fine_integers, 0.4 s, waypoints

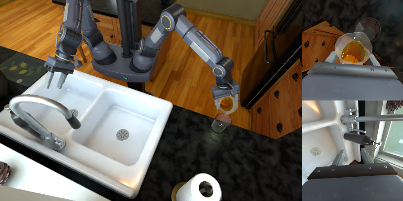R 577 -83 246, 70 -25 -67, 67 -11 74, 53. L 353 709 124, 14 42 -90, 34 -87 -36, 79. Camera 908 455 779, -57 -15 -81, -28 96 2
57714,-8308,24596,18577,14778,5561,5263,35265,70941,12385,-26821,-4352,-2921,7913

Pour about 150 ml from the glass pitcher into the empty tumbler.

57697,-8323,24603,18582,14781,5562,5314,35918,70891,12740,-26794,-3871,-1116,6927
